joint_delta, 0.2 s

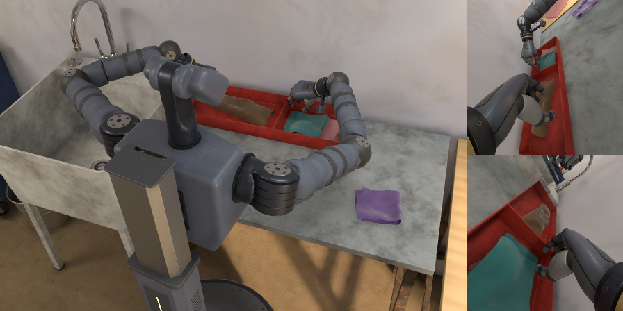R joints 71 21 -65 58 106 -60 -79, 675 -37 64, 30 22 -93, -11 97 20, 19, tips 15 23 124, 15 71 126, 6 43 74, -10 40 66, -21 39 59. L joints 88 68 -82 114 101 -55 -21, 497 212 152, 12 -4 -99, -46 89 -9, 24, tips 15 -20 124, 15 -74 125, 6 -43 74, -10 -40 66, -21 -39 59. Torso joints 606. Base. Camera -631 -555 1141, 62 38 -68, 48 -88 -6

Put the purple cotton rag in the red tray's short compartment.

R536512471511510482529503t500498500i500502500m500500500r500500500l500500499 L501499501500501499501501t500500500i500500500m500499500r500500500l501500500 T499 B500500500
